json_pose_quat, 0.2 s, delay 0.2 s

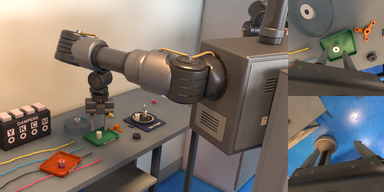R 426 -351 249, 0 0 -100, 0 -100 0, 110. L 558 279 54, 0 0 -100, -30 -96 0, 42. Base. Camera -562 768 700, 79 -49 -38, -50 -86 8
{"right": {"position": [0.426, -0.351, 0.249], "rotation": [0.000, 1.000, 0.000, 0.000], "gripper": 0.110}, "left": {"position": [0.558, 0.279, 0.054], "rotation": [0.001, 0.989, -0.149, -0.001], "gripper": 0.042}, "base": [0.000, 0.000, 0.000]}

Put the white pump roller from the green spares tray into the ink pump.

{"right": {"position": [0.426, -0.352, 0.249]}, "left": {"position": [0.558, 0.278, 0.050]}}
